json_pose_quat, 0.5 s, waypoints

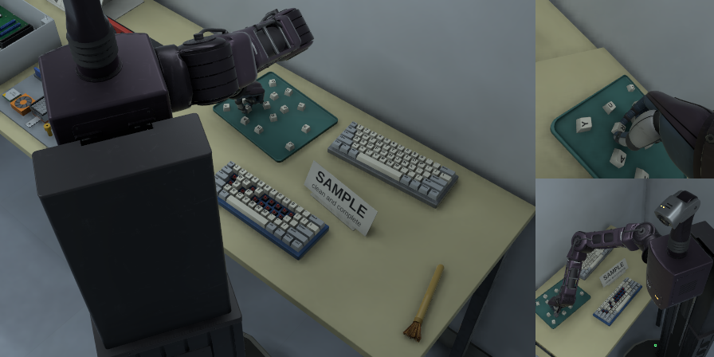R 467 -330 23, 0 0 -100, 54 -84 0, 3, tips 13 28 104, 13 52 105, 6 36 58, -8 34 52, -17 33 47. Base. Camera -781 -10 1260, 62 -18 -76, -31 -95 -2
{"arm": {"position": [0.467, -0.330, 0.023], "rotation": [0.000, -0.960, -0.281, 0.001], "gripper": 0.003, "thumb": [0.013, 0.028, 0.104], "index": [0.013, 0.052, 0.105], "middle": [0.006, 0.036, 0.058], "ring": [-0.008, 0.034, 0.052], "little": [-0.017, 0.033, 0.047]}, "base": [0.000, 0.000, 0.000]}

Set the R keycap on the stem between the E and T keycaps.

{"arm": {"position": [0.405, -0.315, 0.067], "rotation": [0.000, -0.895, -0.445, 0.001], "gripper": 0.000, "thumb": [0.013, 0.035, 0.102], "index": [0.014, 0.046, 0.103], "middle": [0.006, 0.037, 0.054], "ring": [-0.009, 0.034, 0.049], "little": [-0.018, 0.034, 0.045]}}
